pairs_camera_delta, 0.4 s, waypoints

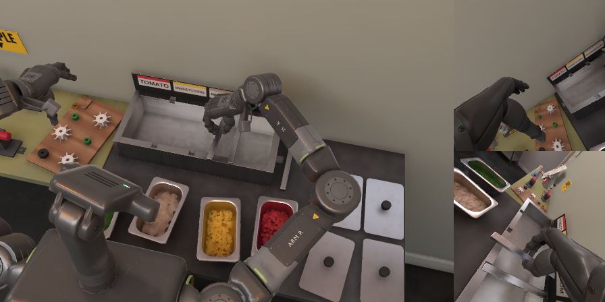R -20 -59 1171, 0 51 86, -97 -22 14, 10, tips 15 35 124, 23 60 125, 6 59 125, -10 43 56, -22 42 51. L -387 -124 992, 5 32 95, -22 93 -30, 96, tips 15 12 123, 21 -106 124, 4 -106 125, -13 -107 122, -28 -104 102. Base. Camera 1077, 1 -55 -84

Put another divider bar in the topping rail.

R: position x=-64 y=-23 z=+24 rotation rx=+0.8 ry=-1.1 rz=-1.8 grip=-10 thumb thumb_x=+2 thumb_y=+20 thumb_z=-7 index index_x=-2 index_y=-10 index_z=-4 middle middle_x=-1 middle_y=-10 middle_z=-5 ring ring_x=+0 ring_y=+0 ring_z=+0 little little_x=+1 little_y=+0 little_z=+0 | L: position x=-1 y=+0 z=+0 rotation rx=+0.1 ry=+0.1 rz=+0.0 | base forward=+0 left=+0 turn_left=+0.0
